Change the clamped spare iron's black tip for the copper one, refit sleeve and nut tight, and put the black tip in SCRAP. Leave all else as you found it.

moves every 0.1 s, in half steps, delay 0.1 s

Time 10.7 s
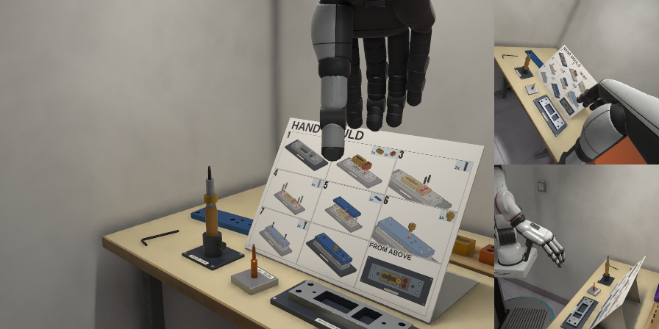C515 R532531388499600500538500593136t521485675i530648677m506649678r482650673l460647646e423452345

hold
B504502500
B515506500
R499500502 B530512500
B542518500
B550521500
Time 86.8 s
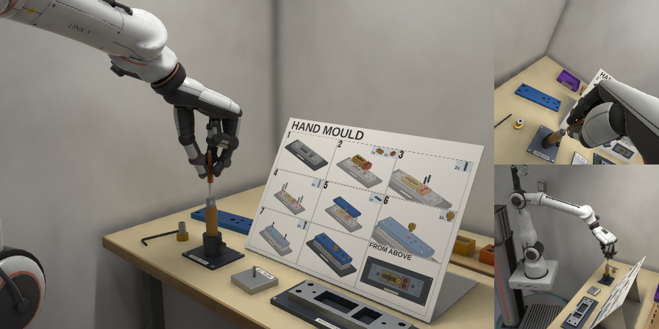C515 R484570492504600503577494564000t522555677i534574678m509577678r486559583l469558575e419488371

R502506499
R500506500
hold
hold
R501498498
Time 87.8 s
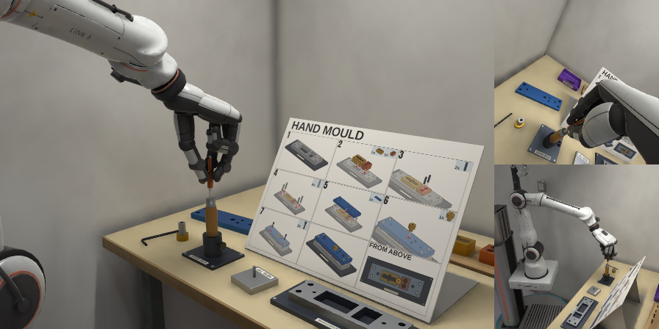C515 R484573492504600503576494564000t522555677i534574678m509578678r486559583l469558575e419488372

R500522500t499505499i500499500m500496498
R500520500
R502512499t499506498
R502504499t499505498
Rt499506498
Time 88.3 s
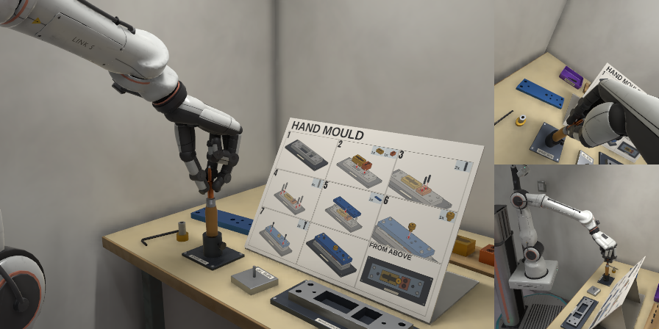C515 R484578492504600504577494564000t521554677i534573678m509577677r486559583l469558575e419488373

Ri499499499r500501499l500501500
Rt499507497i499498499r500501498l500501499
Rt500504499i500499500m500498499r500500499
Rt500500501i500500501m500499500r500499501l500499500
R502498499t500499500i500501500m500501500
Rt500498500i500502500m500502500
R501494498i500503500m500503500
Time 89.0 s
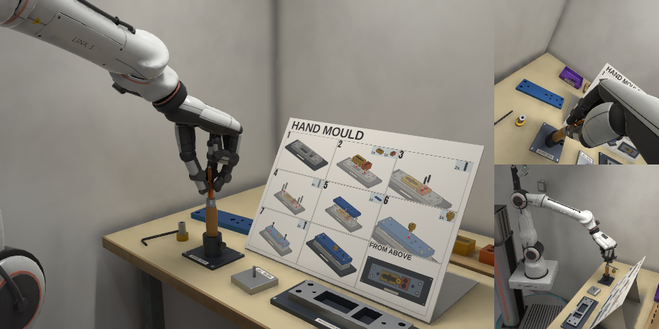C515 R484578493504600503577495564002t522552677i534574678m509578677r486559583l469557575e420488374

R499484498t500497500i500504500m500504500
R499470498t500492499i502516501m500509500r500499503l501499503
R500454500t500488499i502524500m500514500l501499505
R500442500t500488499i499517499m500513500l501499504
R499434498t500493500i498506499r500500503
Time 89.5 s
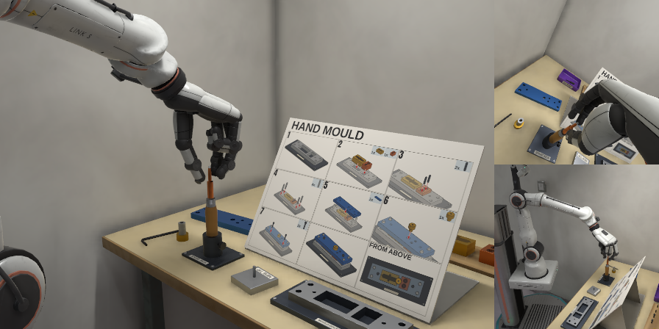C515 R484568493504600504577494564033t521541676i535597678m509592677r486558586l469556579e419488371

R497442503l500500502
R489458514i500498500r500500503l500500502
R479484527500498500500r500500503l501500502
R467512539500496500500r500500503l501500502
R462540549500496500500r500500503l501500502
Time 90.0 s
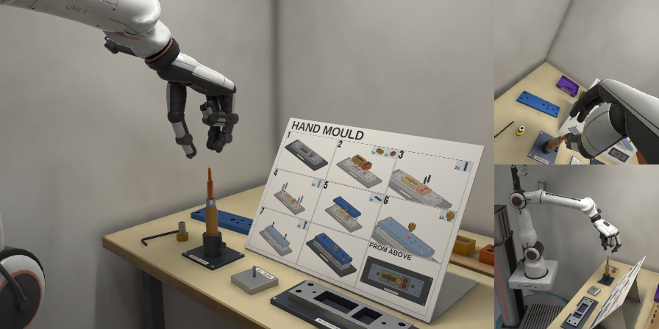C515 R479560498505600504576494565036t521538676i534595678m509595677r486558590l470556582e420488373

R459562553500496500500r500500503l500500502
R459574552501494502500r500499502l500500502
R461580547r500499502
R467584539502496501500
R472590533502494499500
